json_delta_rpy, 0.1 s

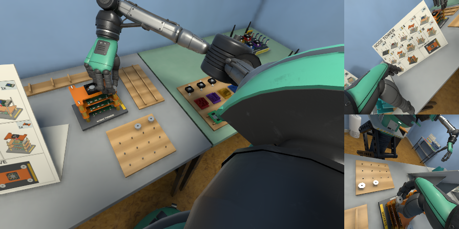R 492 -226 121, -1 1 -100, -53 85 2, 17, tips 15 30 124, 24 63 125, 7 62 125, -10 40 66, -21 39 60. L 384 372 213, 0 0 -100, -88 48 0, 96, tips 15 12 123, 21 -106 124, 4 -106 125, -13 -107 122, -28 -104 102. Base. Head -46 46. Camera 113 -57 482, 38 -50 -78, -71 -70 10

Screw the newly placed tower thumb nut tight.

{"right": {"position": {"x": -0.3, "y": -0.3, "z": -0.2}, "rotation": {"roll": -0.1, "pitch": 0.0, "yaw": -11.2}, "grip": 0.14, "thumb": {"thumb_x": 0.5, "thumb_y": 4.3, "thumb_z": -1.3}, "index": {"index_x": -0.9, "index_y": -2.1, "index_z": -0.8}, "middle": {"middle_x": 0.0, "middle_y": -2.0, "middle_z": -1.0}, "ring": {"ring_x": 0.0, "ring_y": 0.0, "ring_z": -2.1}}}
